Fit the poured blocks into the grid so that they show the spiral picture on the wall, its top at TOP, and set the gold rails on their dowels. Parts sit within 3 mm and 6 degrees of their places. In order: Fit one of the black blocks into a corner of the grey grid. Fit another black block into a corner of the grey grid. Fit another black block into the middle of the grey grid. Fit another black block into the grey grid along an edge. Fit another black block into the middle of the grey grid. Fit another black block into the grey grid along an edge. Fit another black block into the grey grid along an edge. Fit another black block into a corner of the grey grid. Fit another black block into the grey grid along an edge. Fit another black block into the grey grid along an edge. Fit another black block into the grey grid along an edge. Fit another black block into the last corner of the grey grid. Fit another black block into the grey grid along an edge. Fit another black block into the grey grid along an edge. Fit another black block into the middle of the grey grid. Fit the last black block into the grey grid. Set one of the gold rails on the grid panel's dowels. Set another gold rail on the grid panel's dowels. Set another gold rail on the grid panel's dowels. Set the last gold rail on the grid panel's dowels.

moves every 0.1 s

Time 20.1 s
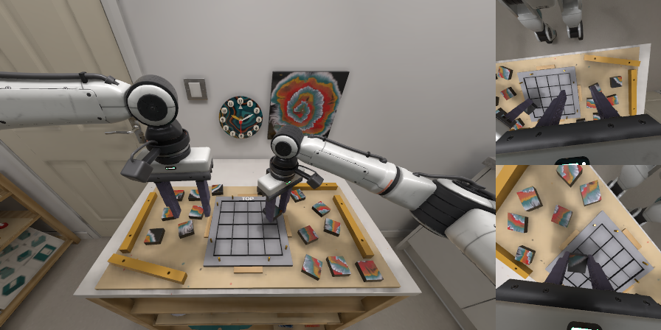C538 R516616331501600500424501435045e584561296 L460591314500600500400500495061e394516284 E500538

R449500472499464501500 L445540511500498501500e462525479
R450500472500464500500 L445540511e467524478
R450501473500464500500 L445541511500498500500e471523477
R452503474500465501500 L447542511e475523478
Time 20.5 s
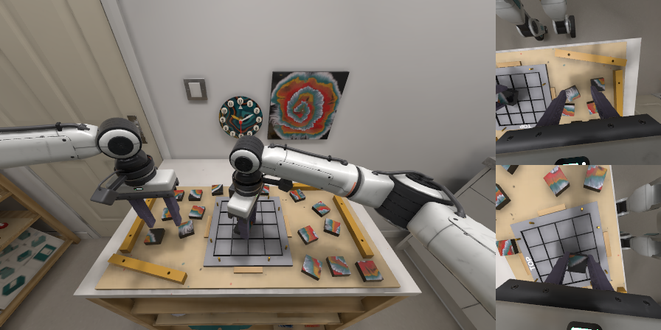C538 R494617319501600500469500405045e568560300 L436609318501600499400501492061e379527274 E500538

R458505478500470501500 L454538509501499501500e482518482
R467506482500476501500 L464531507501499501500
R480505489500485501500 L478520505
R490504495500493501500 L489511503500499501500
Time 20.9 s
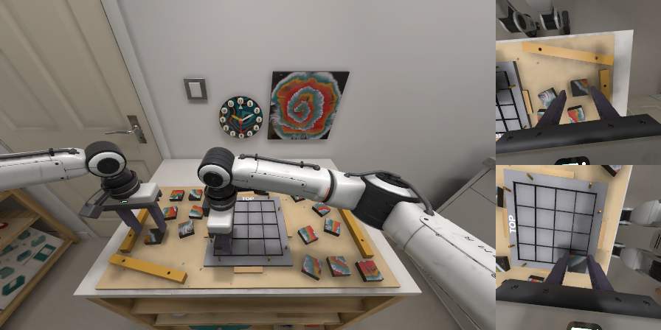C538 R482619312500600500500500400045e557561301 L423621321500600500400500491061e373534268 E500538

hold
R500501500 L500501500
R500500500500500500500
L500500500
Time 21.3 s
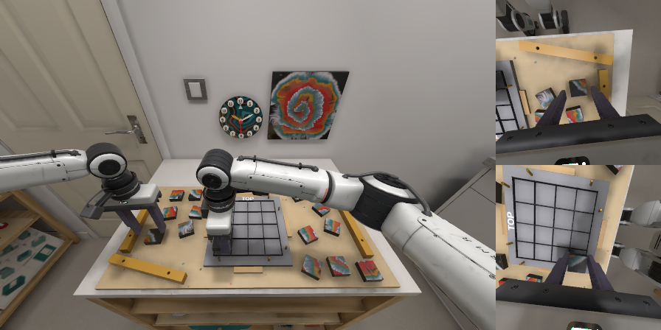C538 R482619312500600500501500400045e556561301 L422621321500600500400500491061e373534268 E500538

R500501500 L500501500
R501506501 L500507501500501500500
R502512501 L499513501
R501513501 L499515501500501499500
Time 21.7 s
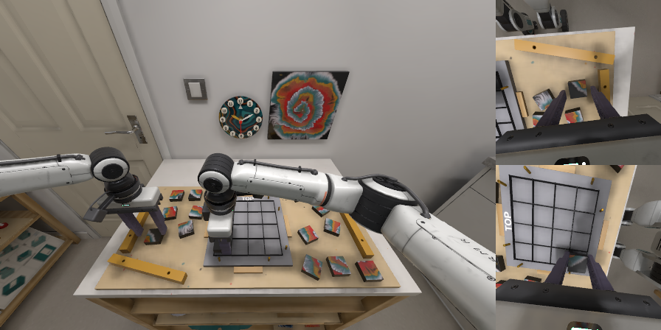C538 R482623312500600500501500400045e556562300 L422625321500600500400500492061e373535269 E500538

R500512500 L500513500
R500508500 L500509500
R500504500 L500505500
R500502500 L500502500
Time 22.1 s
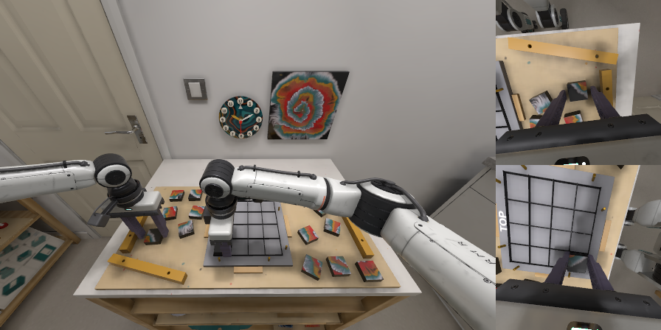C538 R482626312500600500501500400045e556564300 L422628321500600500400500492061e373537269 E500538

hold
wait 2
R500500500500500500510 L500500500500500500477
hold
hold
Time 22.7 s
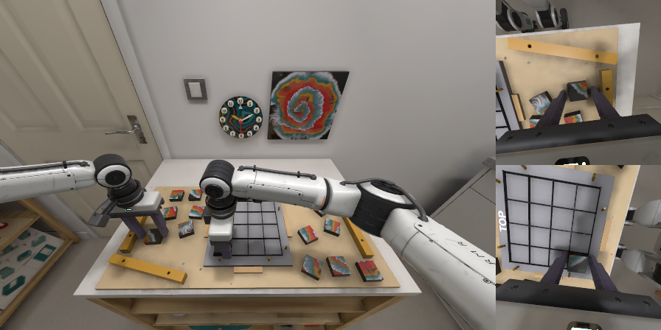C538 R482626312500600500501500400055e556564300 L422629321500600500400500492061e373537269 E500538

hold
hold
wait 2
L500500500500500500492
R500497500 L500495500
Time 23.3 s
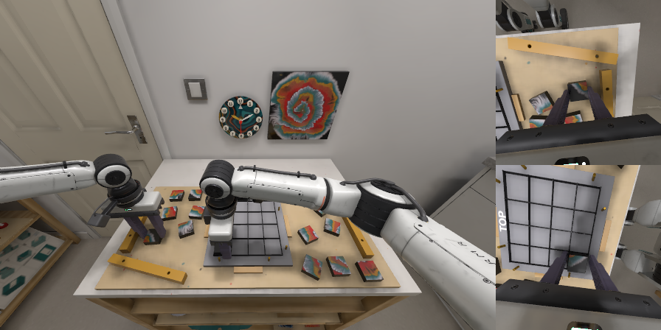C538 R482626312500600500501500400055e556564300 L422629321500600500400500492045e373537269 E500538

R500492500 L500487500
R502487500 L502479501
R505484499 L506473502
R514486497500500499507 L517475505e508487509
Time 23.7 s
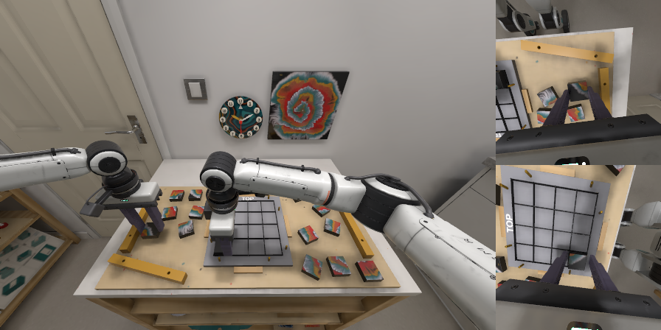C538 R484620312500600500501500400055e557562300 L424619322501600500400501492045e373535268 E500538

R526491495 L532485509500501501500e518489522
R539496494 L546494514e529492533
R548499492 L557498518500501500500e539495539
R553500491 L564499520e545498539
